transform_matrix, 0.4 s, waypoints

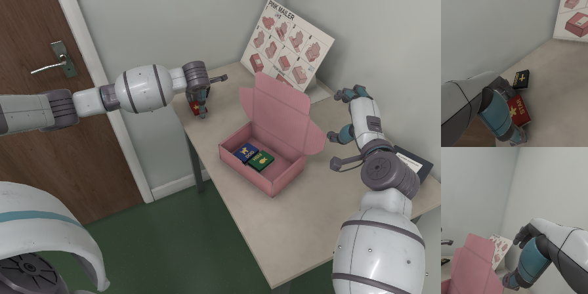R 793 -186 277, 39 67 -63, 67 26 69, 79, tips 21 8 153, 30 107 154, 6 107 154. L 780 378 26, 0 3 -100, -40 -92 -3, 90, tips 21 -3 153, 30 -113 155, 6 -114 155. Base. Camera 150 -449 864, 45 52 -72, 70 -72 -7
right matrix: -0.629 0.671 0.392 0.793 0.694 0.258 0.672 -0.186 0.350 0.695 -0.629 0.277; gripper: 0.079; thumb: 0.021 0.008 0.153; index: 0.030 0.107 0.154; middle: 0.006 0.107 0.154
left matrix: 0.916 -0.401 0.005 0.780 -0.401 -0.916 0.027 0.378 -0.007 -0.027 -1.000 0.026; gripper: 0.090; thumb: 0.021 -0.003 0.153; index: 0.030 -0.113 0.155; middle: 0.006 -0.114 0.155
base: 0.000 0.000 0.000

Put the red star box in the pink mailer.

right matrix: -0.629 0.671 0.392 0.792 0.694 0.258 0.672 -0.186 0.350 0.695 -0.628 0.277; thumb: 0.022 0.009 0.153
left matrix: 0.916 -0.401 0.006 0.779 -0.401 -0.916 0.027 0.378 -0.005 -0.027 -1.000 0.021; gripper: 0.089; thumb: 0.021 -0.005 0.153; index: 0.030 -0.111 0.155; middle: 0.006 -0.112 0.155
